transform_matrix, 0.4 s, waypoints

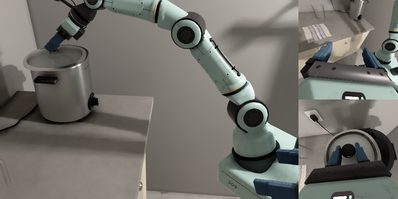R 364 -698 310, 56 -49 -67, -66 -75 0, 43. L 277 81 272, 16 -88 -44, -99 -17 -1, 94. Camera 715 254 692, -53 -66 -53, -77 63 -1
right matrix: 0.501 -0.657 0.563 0.364 -0.439 -0.754 -0.488 -0.698 0.745 -0.003 -0.667 0.310; gripper: 0.043
left matrix: 0.065 -0.985 0.159 0.277 -0.434 -0.171 -0.885 0.081 0.899 -0.011 -0.438 0.272; gripper: 0.094

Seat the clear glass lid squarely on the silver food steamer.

right matrix: 0.497 -0.656 0.568 0.337 -0.434 -0.755 -0.491 -0.739 0.751 -0.002 -0.660 0.306; gripper: 0.033
left matrix: 0.063 -0.985 0.159 0.277 -0.433 -0.171 -0.885 0.082 0.899 -0.014 -0.438 0.272
